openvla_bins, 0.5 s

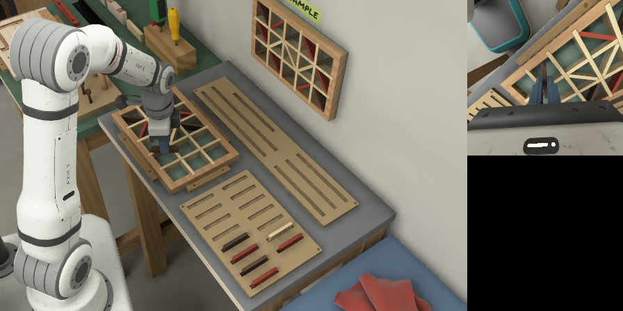R -171 -22 1345, 0 67 75, -3 -74 67, 7. Camera 1049, 0 -66 -75

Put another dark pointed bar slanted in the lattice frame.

104 110 158 129 153 155 0
